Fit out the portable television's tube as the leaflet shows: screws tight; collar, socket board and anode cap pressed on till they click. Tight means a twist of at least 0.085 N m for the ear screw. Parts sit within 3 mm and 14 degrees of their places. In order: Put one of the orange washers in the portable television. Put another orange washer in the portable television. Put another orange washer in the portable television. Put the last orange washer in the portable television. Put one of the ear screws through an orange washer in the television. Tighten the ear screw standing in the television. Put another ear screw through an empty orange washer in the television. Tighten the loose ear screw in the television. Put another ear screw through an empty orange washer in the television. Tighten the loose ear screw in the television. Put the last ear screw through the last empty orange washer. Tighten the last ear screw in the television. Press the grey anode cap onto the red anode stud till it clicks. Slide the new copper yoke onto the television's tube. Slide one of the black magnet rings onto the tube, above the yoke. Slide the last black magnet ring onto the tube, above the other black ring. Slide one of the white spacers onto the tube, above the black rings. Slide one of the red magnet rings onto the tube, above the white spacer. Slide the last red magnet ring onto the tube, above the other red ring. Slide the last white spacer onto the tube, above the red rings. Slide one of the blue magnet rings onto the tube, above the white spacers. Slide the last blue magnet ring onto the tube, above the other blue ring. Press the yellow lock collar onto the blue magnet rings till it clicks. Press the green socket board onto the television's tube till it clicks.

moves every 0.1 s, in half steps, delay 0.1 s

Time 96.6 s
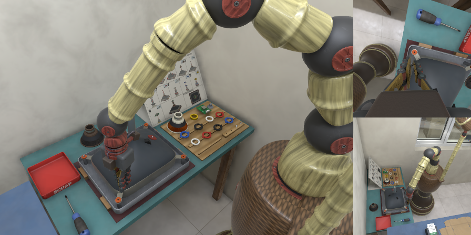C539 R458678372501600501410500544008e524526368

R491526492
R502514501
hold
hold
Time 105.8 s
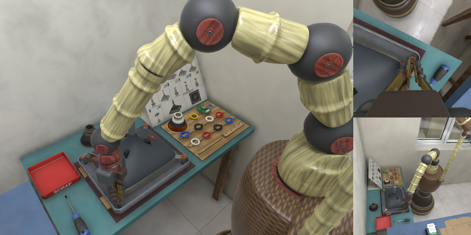C539 R456690373500600500466500406008e518535369

hold
R503496502500550500500
R505496503498600499500
R507496504498624499500
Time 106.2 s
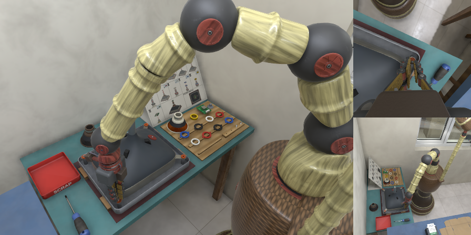C539 R456690374500600500446500416008e518535369

R508496503500624500500
R509496501500624500500
R510496499500624500500
R510496499498624499500
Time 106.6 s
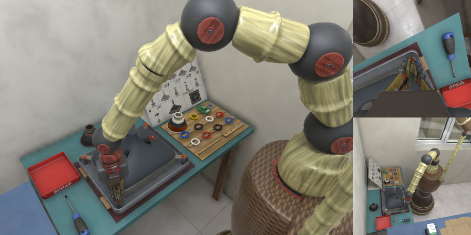C539 R457690374500600500401500488008e519535369

R509496497497624501500
R509496497497626501500
R509496494498626499500
R507496493498624499500
